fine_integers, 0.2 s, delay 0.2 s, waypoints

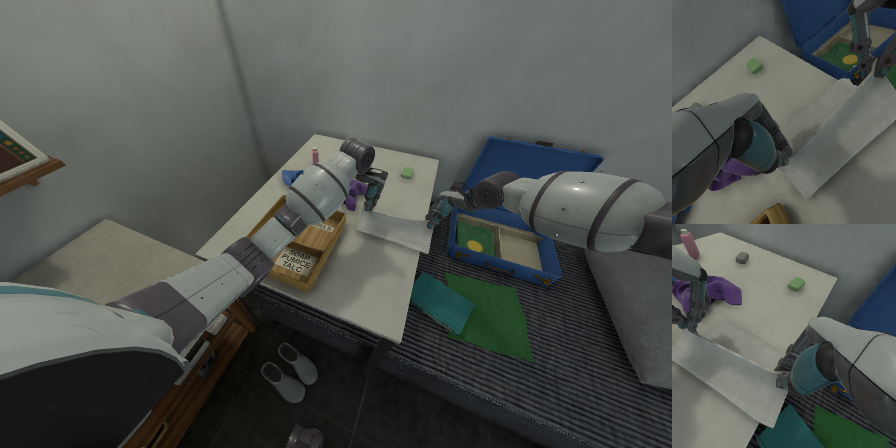R 802 -87 85, -27 29 -92, 96 18 -22, 0, tips 21 49 154, 31 65 156, 6 62 153. L 801 139 84, -24 -3 -97, -94 25 23, 0, tips 15 -49 153, 27 -58 153, 6 -65 156. Base. Head 22 49. Camera 172 29 690, 61 25 -75, 37 -93 0
80230,-8701,8537,-17865,-20718,-689,0,2126,4913,15368,3116,6479,15564,618,6238,15296,80064,13875,8399,17894,-23131,-1903,0,1478,-4948,15274,2705,-5809,15260,613,-6510,15613,0,0,0,3829,8491

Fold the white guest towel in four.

83780,-8765,6104,-17534,-19893,727,0,2475,8027,14048,2830,4179,14557,685,5507,14959,83557,13796,6050,17454,-22292,-3363,0,2459,-7919,14055,2818,-4362,14576,650,-5153,14900,-5,12,-2,3837,8484
